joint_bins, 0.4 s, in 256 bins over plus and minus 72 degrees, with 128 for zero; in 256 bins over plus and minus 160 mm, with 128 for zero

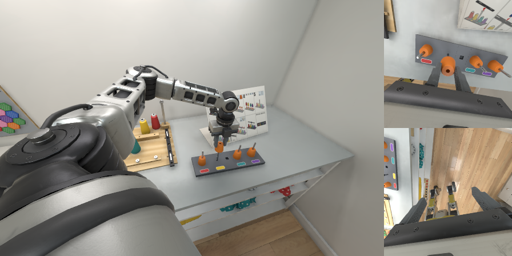R joints 125 42 -98 108 -60 97 -114, 374 -152 392, 0 0 -100, 0 -100 0, 110. L joints 92 56 -106 95 89 -76 101, 463 297 138, 0 1 -100, 88 -48 0, 32. Torso joints 446. Base. Head 49 38. Camera 96 66 552, 51 60 -62, 76 -65 0

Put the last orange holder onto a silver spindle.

128 128 128 128 128 128 128 255 121 126 127 125 124 134 128 0 128 128 128 128 128 128
